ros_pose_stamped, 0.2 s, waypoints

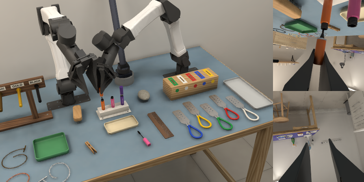R 383 -246 251, 76 30 -57, -36 93 1, 36. L 221 -178 126, 55 -61 -57, 75 66 2, 14. Camera 1299 -409 854, -78 28 -56, 37 93 -4
right_pose: {position: {x: 0.3830, y: -0.2455, z: 0.2507}, orientation: {x: -0.161, y: 0.872, z: 0.090, w: 0.454}}
right_gripper: {position: 0.0356}
left_pose: {position: {x: 0.2211, y: -0.1780, z: 0.1262}, orientation: {x: 0.367, y: 0.807, z: -0.183, w: 0.426}}
left_gripper: {position: 0.0137}

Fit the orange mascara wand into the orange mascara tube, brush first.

right_pose: {position: {x: 0.3831, y: -0.2452, z: 0.2507}, orientation: {x: -0.161, y: 0.872, z: 0.091, w: 0.454}}
left_pose: {position: {x: 0.2220, y: -0.1779, z: 0.1187}, orientation: {x: 0.367, y: 0.807, z: -0.183, w: 0.424}}
left_gripper: {position: 0.0042}
